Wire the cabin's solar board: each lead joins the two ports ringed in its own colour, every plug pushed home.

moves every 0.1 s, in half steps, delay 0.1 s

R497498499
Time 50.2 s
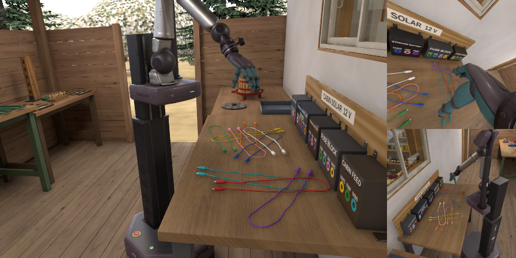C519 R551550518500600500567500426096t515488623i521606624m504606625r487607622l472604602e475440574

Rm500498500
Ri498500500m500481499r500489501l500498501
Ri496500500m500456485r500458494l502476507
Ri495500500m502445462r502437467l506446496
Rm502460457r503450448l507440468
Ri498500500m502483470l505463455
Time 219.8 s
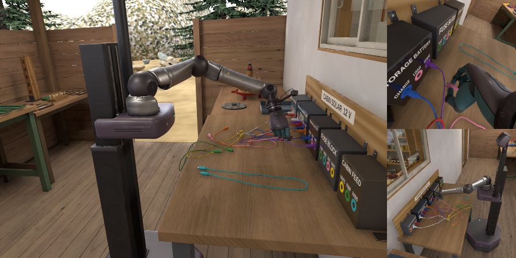C519 R602613531535594503483509402002t519534606i518558608m507545562r490543556l478541551e506534580

hold
hold
R496496498
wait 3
R520498495501500502500
R543500490501498506500
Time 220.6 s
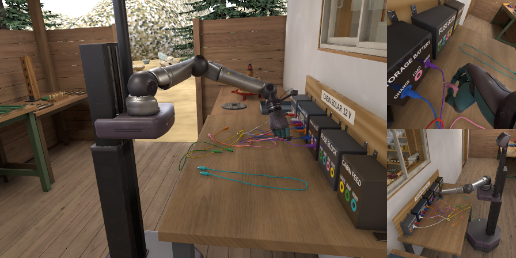C519 R602613531535594503483509402002t519534606i518558608m507545562r490543556l478541551e505534581

R569504487502498511500
R579510483502496511500
R571518486502498508500i501493496
R554526489t500508496i502491495
R533522492t500509495i502490494
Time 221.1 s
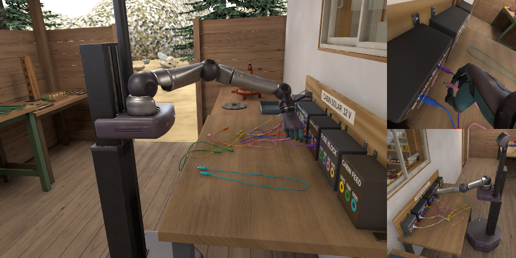C519 R615615528529596504484509402002t519534606i518558607m507545562r490543556l478541551e517538570

R520512495t500508496i502491495
R516502495t500505498i501494497
R515498498
R511498496
R505498497500498500500
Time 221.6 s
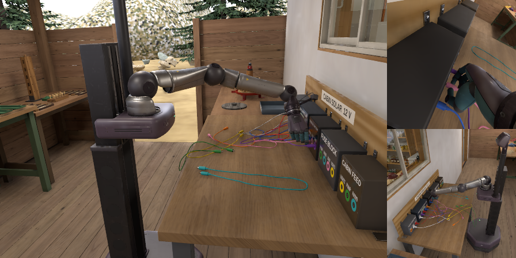C519 R620618528529596505484510402002t518534606i518557607m507545562r490543556l478541551e522542563

Rt501506497i501493497
Rt502508496i502492496
Rt502510495i502490495
Rt501511494i502489493
R503498498t502518490i503483489m500500501r500500501
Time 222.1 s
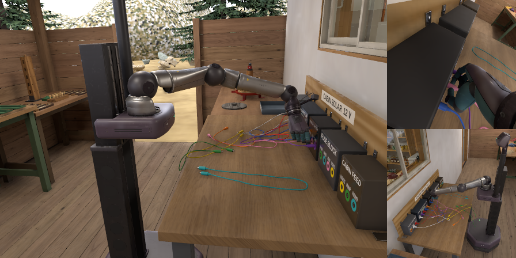C519 R621618527528596505484510402002t518534606i519557607m507545562r490543556l478541551e522542562

R509498499t504525484i506477483
R513498499
R518496499t504525483i506476482r500501499
R520496498
R521494499m500500499
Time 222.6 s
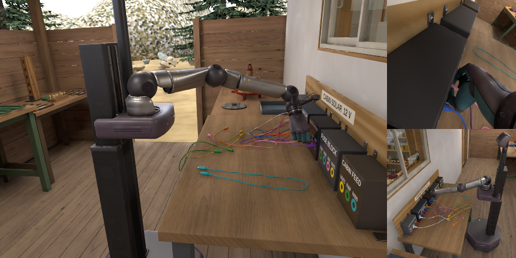C519 R622618528528596505484510402001t517536605i518557607m507545563r490543556l478541551e524543561

R520494502
hold
hold
R510494501
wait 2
R504496500t502513493i503486492
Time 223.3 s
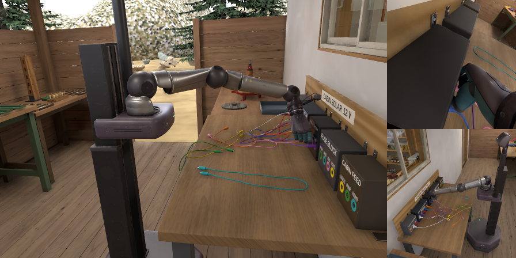C519 R623618528528596505483510402000t517536605i518558608m507545562r490543556l478541551e525545558

R496498498t500499500i500499500
Rt500498500i500502500
Rt500496500i499503500
Ri500503499
R495494499i500502500
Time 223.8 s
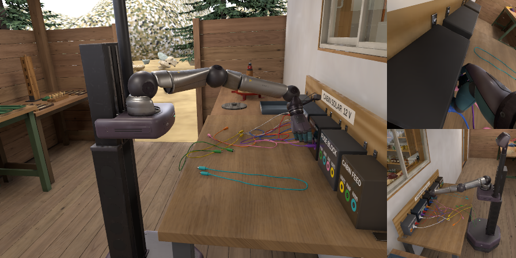C519 R623618528529596505484510402005t516533605i518560608m507545562r490543556l478541551e524544560

R484478500i500502500
R468460501500496500500e473468540
R445454494500482500500i500502500m500499502r500499502l500499501e447446567
R423460481499464498500t501500500m500498507r500498504l500499503
R406474468499444498500t501499501m500498507r500497505
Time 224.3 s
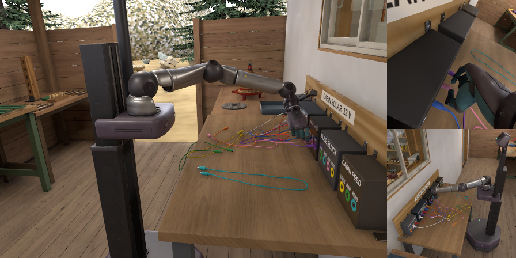C519 R618613527528596506490510401007t516532605i518563608m507545564r490543557l478541552e520539565

R397488457498428497500m500499507r500499506l501499505
R390500449496420498500m499500505r500500504
R388506446496418498500r500501503l500500503
R393508450495422499500m500501502r500500502l500500502
R402506454496426498500
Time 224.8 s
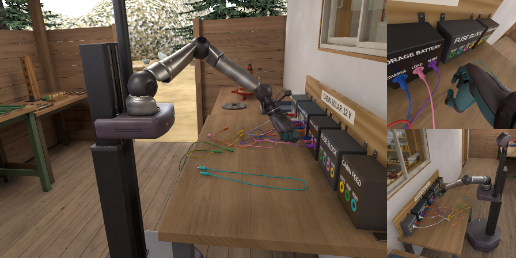C519 R597611519523595520540509409008t517531606i518564608m506543573r490541564l478540557e509512571

R411502460496430498500r500499501
R419498467498432497500m500500501r500499501l500500501e515388260
R424494471500434496500e502424270
R425496473501434495500
R423498469501434495500
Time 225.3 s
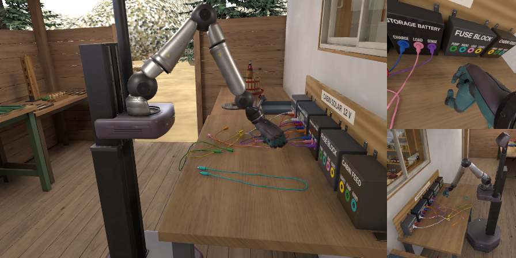C519 R579613511513596526578507438008t517531606i518564608m506544574r490540566l478540559e512484528

R419500467504432495500
R417500466504432495500
R416502464505432497500l501499501
R421504466503436498500
R430504470502444499500
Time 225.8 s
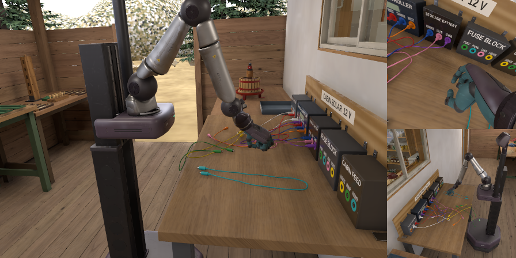C519 R562613505502595531598504481008t517531606i518564608m506544574r490540566l479539560e504481487

R441504472502452499500
R444508477503456501500
R448508475503458501500
R449502470502458499500e326680304
R452496466501458495500e324694342
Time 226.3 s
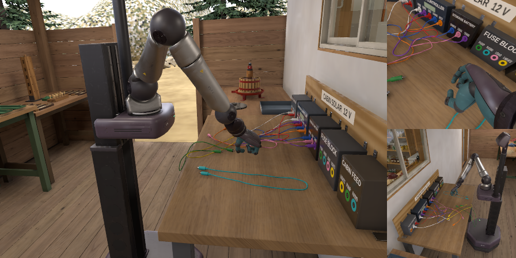C519 R549615501490595531599505516008t517531607i518564608m506544574r490540566l479539560e484494451

R448494468502456496500
R435498469503446498500
R418500465503432498500
R405502462505420497500
R396502462505414497500e423600493
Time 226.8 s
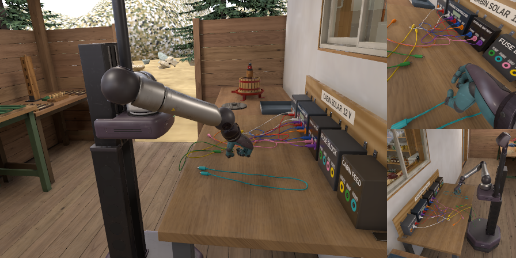C519 R536614493481595526586503551008t517531607i518564608m506544574r490540566l479539560e452529428

R396510462504414500500
R398518463503418501500
R418534468504432502500
R441550479502452503500
R466548490501472502500
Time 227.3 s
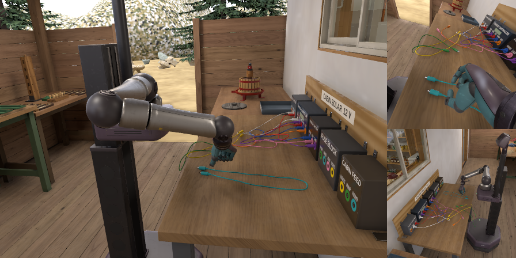C519 R516618485471594516546499589008t517531607i518564608m506544574r490540566l479539560e441544427

R484532496499486503500e509516499
Re503514501
hold
hold
hold
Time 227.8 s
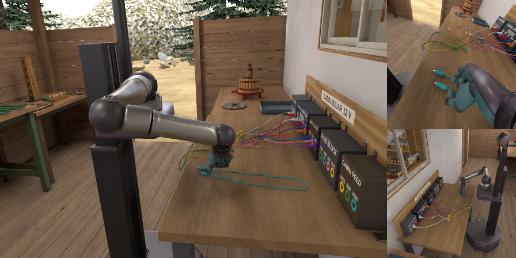C519 R513623484468594513538500592008t517531607i518564608m506544574r490540566l479539560e442548427

hold
hold
hold
R499500503
R500500504
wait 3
R482512509499502498500t500498500i499502500
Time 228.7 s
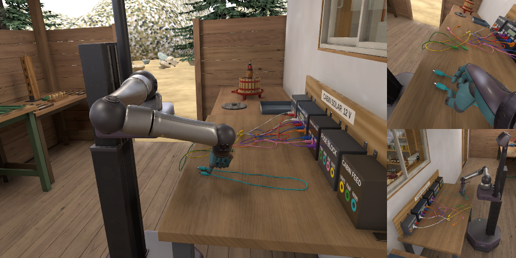C519 R513623484468594513538500592008t517531607i518564608m506544574r490540566l479539560e442548427

R468526512499504498500
R464538514
R474542511
R485532507500502500500
hold
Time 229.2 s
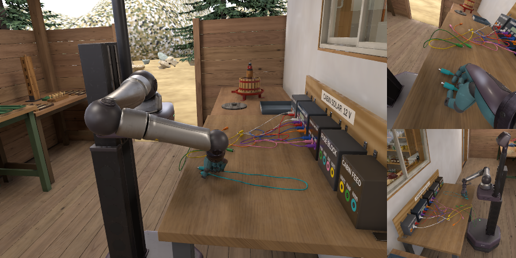C519 R508629486469594513540500592011t517529606i517566608m506544574r490540566l479539560e438550427

hold
hold
Rt500504501i500495501
hold
hold
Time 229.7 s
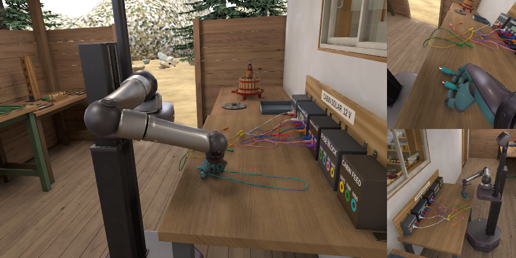C519 R508630486469594514540500592008t518530606i518564608m506544574r490540566l479539560e438550427

Ri501495500
Rt500502500i501495500
Rt500502500i501495500
Rt500500499i500498499
Rt500507497i501493496m500500497r500501498l500500498
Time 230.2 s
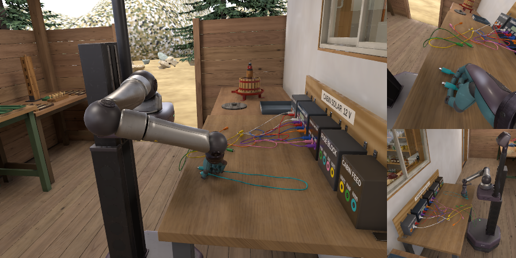C519 R508630487469594514540500591003t518533606i519558608m506544574r490540566l479539560e438550427

Rt501512494i502489493r500500497
Rt501514494i502488493m500500497r500500497l501500497
R498498501t501514494i502487494m500500497r500500497
R500476500m500500497r500500497l501501497
R502450499500502500500i502487493m500500497r500500497e490474499
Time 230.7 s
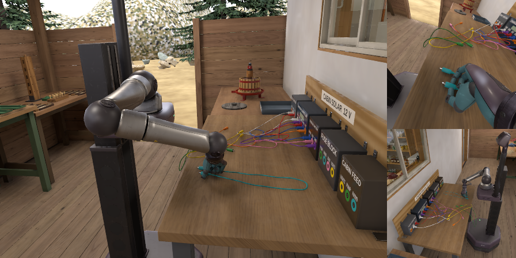C519 R508630486469594514540500592001t518535605i521557607m506544570r490540562l479539557e438550427

R507418491500510500500t502512493i499489493m500500497r500500497l500500498e475460501
R516398481500522500500t502508496i499493496m500500497r500500497l500500498
R535396461500544500500t502506497i501495497m500500497l500500498
R550406444501564502500i501494497m500500497r499501498l500501498
R561420431503580501500t502508496i502492496e447452516
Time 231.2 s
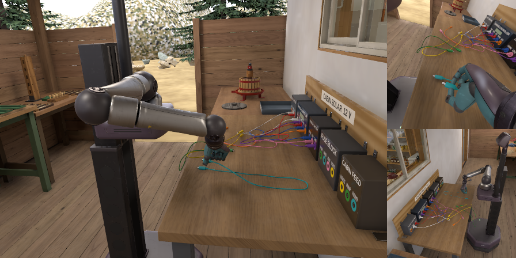C519 R511613482472594518554500584001t518534606i518558607m507544565r491540558l479540553e433542428

R564426424502586499500t501510495i502490495m500501498l500501499e446452519
R566430423502588499500t501511494i502489494r500501499l500501499e451442520
R567434422500588500500t502513493i502488493e467432520
R569440424500588500500t502514492i503487492r500502499l500501499
R567446425500588500500
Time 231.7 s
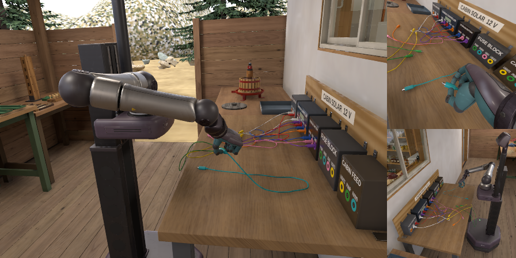C519 R526598467487594532593500538001t518535605i518557607m507545563r490541556l478541551e423530432

R567456425499588498500t502515492i503486492
R566468428499588498500
R567480429500588500500
R565490430500586500500
R560500436497578499500
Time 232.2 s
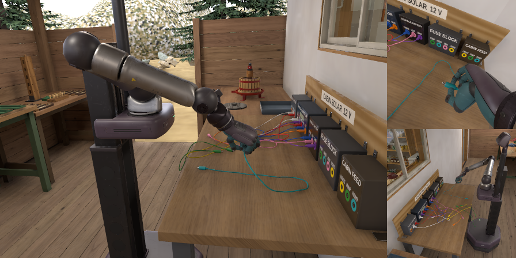C519 R540591452508594534597501476001t518535605i519557607m507545563r490543556l478542551e428506438

R554506442497570499500
R548508448497564499500
R545510450497560499500
R543512451497558499500
R543516451497556499500
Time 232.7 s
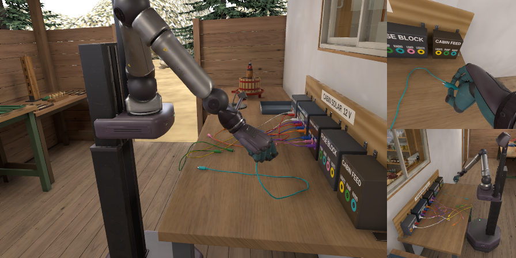C519 R552594440522594527575502434001t518535605i519557607m507545563r490543556l478542551e460479455

R543522451497558499500
R546528449496560500500
R548536448497564502500
R554542442497570502500
R558548437497576502500
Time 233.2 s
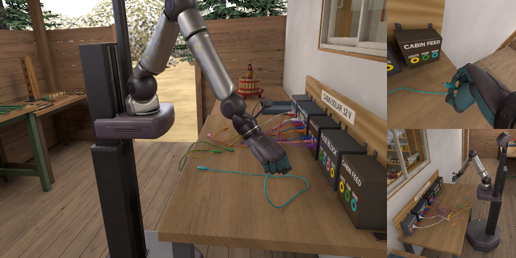C519 R562600429532594516540502409001t518535605i519557607m507545563r490543556l478542551e493477476

R569552435497580502500
R578552436496580500500
R583548452496562500500
R579540469496542500500
R553528484
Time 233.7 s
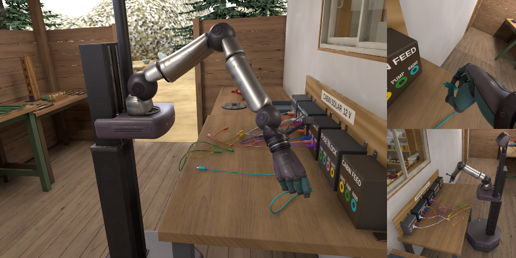C519 R576610415535594497490501401001t518535605i519557607m507545563r490543556l478542551e526502503

R528518492498510501500t501511495i502489494
Rt501506498i501493497
hold
hold
hold
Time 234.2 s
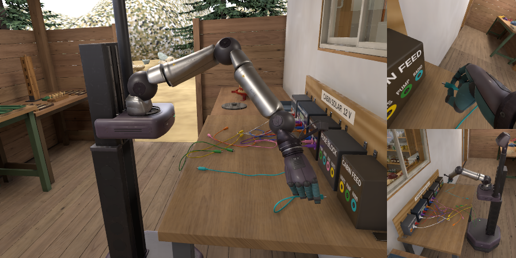C519 R582613413534594494483500401002t518534606i518557608m507545563r490543556l478542551e532515508

hold
hold
R496500498
hold
hold
R497498499
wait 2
R519498496
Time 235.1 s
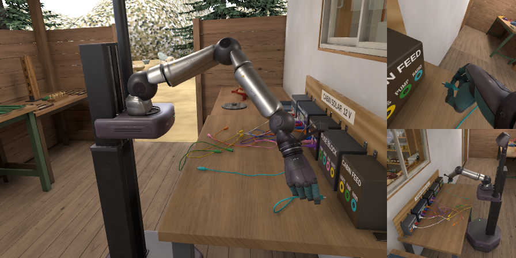C519 R582613413534594494483500401002t518534606i518557608m507545563r490543556l478542551e532515508

R541500491499502498500
R564504487
R573508486500502496500
R567518488
R550526491
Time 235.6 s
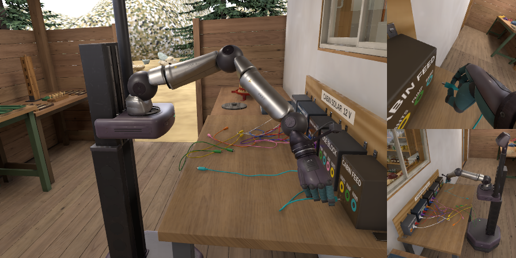C519 R592614411535593494482500402002t518534606i518557608m507545563r490543556l478542551e534521507

R534524494
R521514497
R517502497
R515500498
R511498498
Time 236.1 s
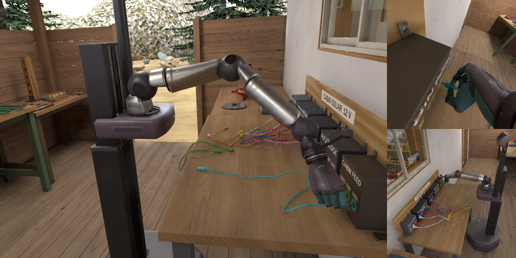C519 R599618410536593494482500402002t518534606i518557608m507545563r490543556l478542551e536529504

hold
Rt501508496
Rt502510495i502491495
Rt502511495i502489494
R501498502t502512494i502488493
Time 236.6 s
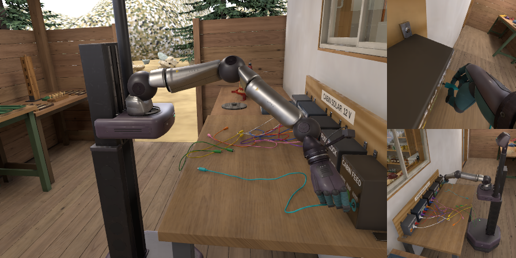C519 R600618409536593494482500402002t517534606i518557608m507545563r490543556l478542551e536530503

Rt502514493i503487492
Rt502515492i503485491
R504498502t503520488i504481487
R509498504t505526483i506477482
R517496506t505526482i506476481
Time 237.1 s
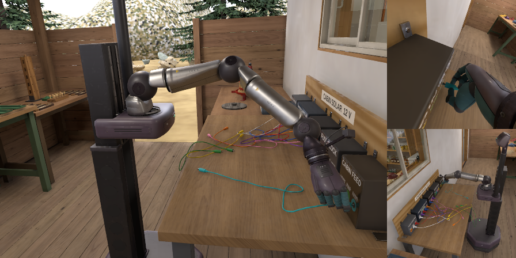C519 R600618409536593494482500402001t517535606i519557608m507545563r490543556l478542551e536531503

R526496508t505526482
R531494509
R531494512
R531492512
hold
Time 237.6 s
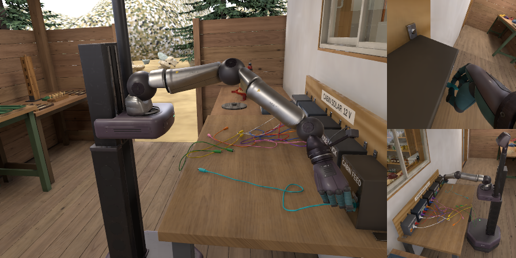C519 R602618410535593493481500402000t517536605i518558608m507545563r490543556l478542551e536533503

R521494511499498498500
hold
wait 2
R508496505t503516491i504483490
R497498499t501503499i501496499
R496500500t500498500i500501500
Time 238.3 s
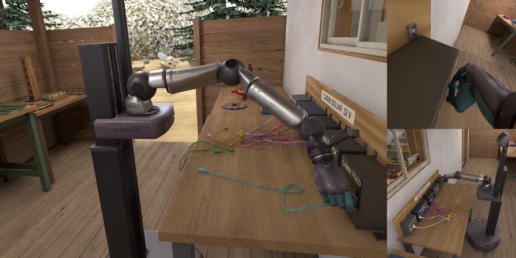C519 R602618410535593493480500402000t516536605i518558608m507545563r490543556l478542551e536533503

R497500499t500496500i500503500
Rt500496500i500503500
R494496501i500502500
R481478504t500499500
R466460509500496500500m500499503r500499502l500499501
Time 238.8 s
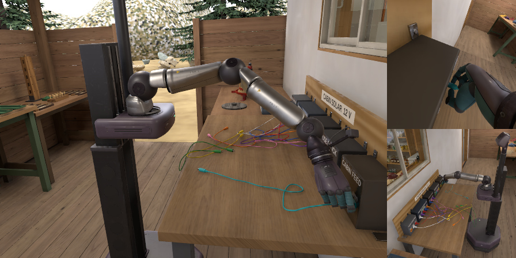C519 R602618410536593493482500402007t516532605i518562609m507545563r490543556l478542551e536532503

R443454525500478500500t501500500i500501499m500499506r500497503l501497503
R421460543501458502500t501499501m500500506r500498506l500499504
R404480562501438502500m500500506r500499504l501499503
R400494574501424502500m500500505l500501504
R403502584500416500500m500500504r500500502l501499504
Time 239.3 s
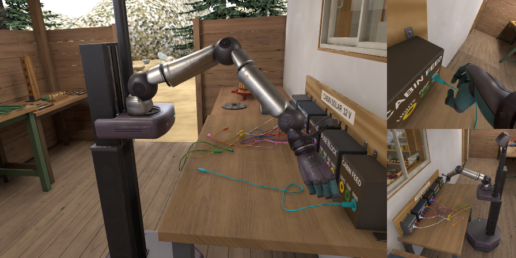C519 R590611415536593500500500400008t517531606i518563608m507544570r490540561l478540555e530511502

R409498590500410500500r500500502l501499504e341394313
R412496590499410498500r500500502e331432317
R412496590501410497500m500500501r500500502l500500501e325466325
R410498587501410497500r500500502
R407500586502410499500r500500502
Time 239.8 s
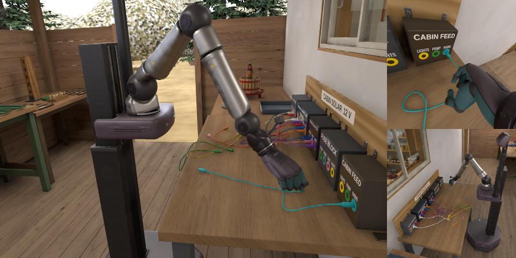C519 R570613434528594520557501418008t517531606i518564608m507544574r490540564l479539559e500489468

R408502583502412499500
R407502582502414499500
R409500578501416497500
R409498573501416497500
R409496573500416496500
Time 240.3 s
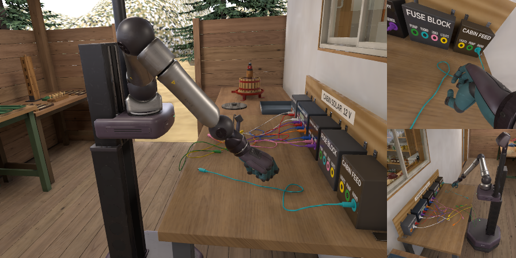C519 R551614454510594533594502467008t517531606i518564608m507544574r490540566l479539559e458502437

R406500577501414497500
R406502584502414499500
R405506590503412501500
R403508591503412501500e469578500
R403510591501412502500e487560498
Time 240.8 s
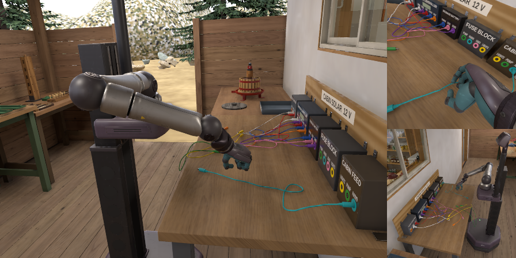C519 R532614470492594532596499527008t517531606i518564608m507544574r490540566l479539559e430534429

R405516590502414503500
R410524587502418503500
R426542570502434503500
R448554550502454503500
R472546526e520536498
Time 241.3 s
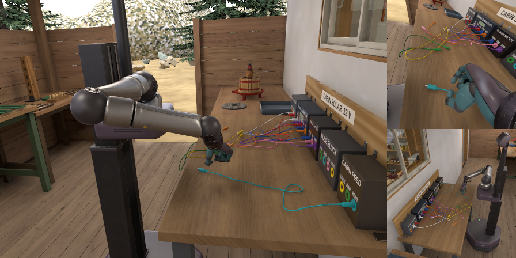C519 R514617487475594522565500576008t517531606i518564608m507544574r490540566l479539559e430543429

R487528513e512526500
Re500512500
R498504504500498500500
hold
hold
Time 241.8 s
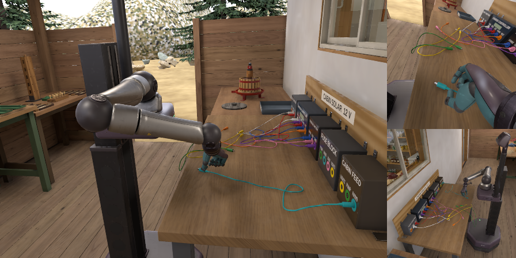C519 R510623490472594520557500582008t517531606i518564608m507544574r490540566l479539559e433547428

hold
hold
hold
R501498502
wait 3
R486514511t500498500i499502500
R473528521500502500500
R469540523t500498500
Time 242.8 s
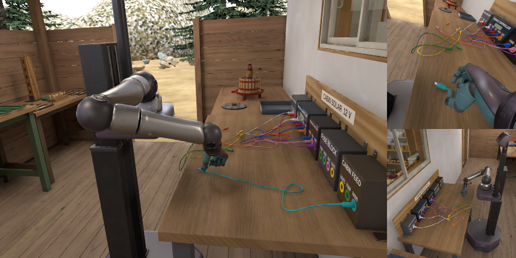C519 R510624490472594520557500582009t517530606i518564608m507544574r490540566l479539559e433547428

R477542516
R487530510
hold
hold
hold
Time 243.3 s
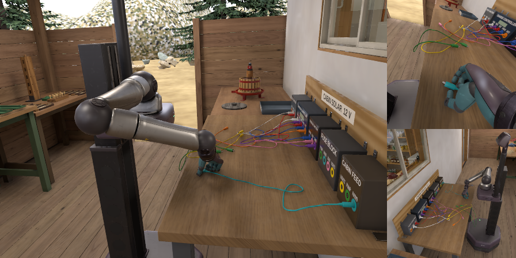C519 R506630493472594520557500582011t517529606i517566607m507544574r490540566l479539559e431549428

Rt500504501i500495500
hold
R498504501
Ri501495500
Rt500502500
Rt500503500i501495500
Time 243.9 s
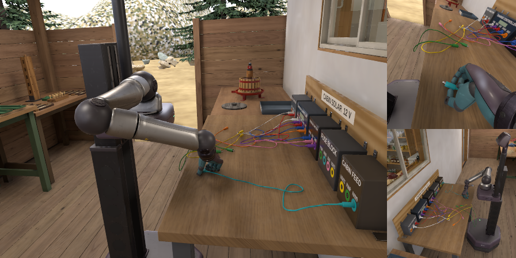C519 R506630493472594520557500582005t518532606i518560608m507544574r490540566l479539559e431549428

Rt500501499i500498499
Rt500507497i501494496m500500498r500500498l500500498
Rt501512494i502489493m500500497r500500497l501500497
Rt501513494i502488493m500500497r500500497
R499498503t501513494i502487493m500500497r500500497l501501497
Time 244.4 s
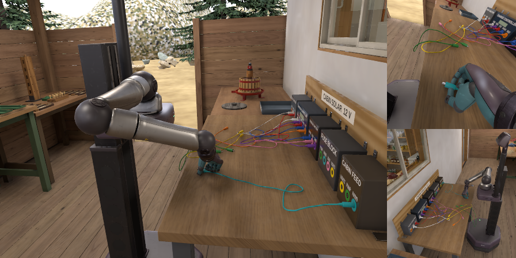C519 R506630493472594520557500582002t518534605i519557606m507544572r490540564l479539558e431550428

R499476503t501513494i502486493m500500497r500500497e493488500
R503448501500502500500m500500497r500500497l500500498e491472501
R513416499500512500500t502512494i500488494m500500497r500500497l500500498
R526398496500526500500t501507496i500493496m500500497l500500498e475442506
R548402494500548500500t501505497i501494497m500500497r500501497l500501498e479438508
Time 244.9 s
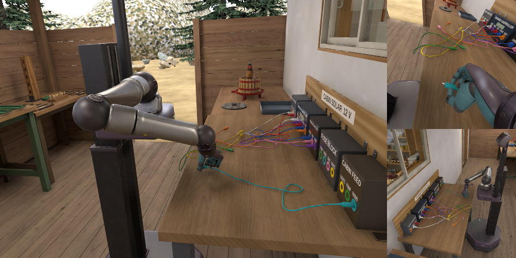C519 R506624493473594520559500581001t518534606i519557607m507544568r490540560l479540554e430546429

R568416492500568500500t501507496i502493496m500500497l500501498e482432509
R581432491500580500500t500506497m500500497
R585438491500586500500t501508496i502491495m500501498r499501499l500501499
R583446490500584500500t501509495i501490494
R579452492502580499500t501511494i501489493r500502499e569330538
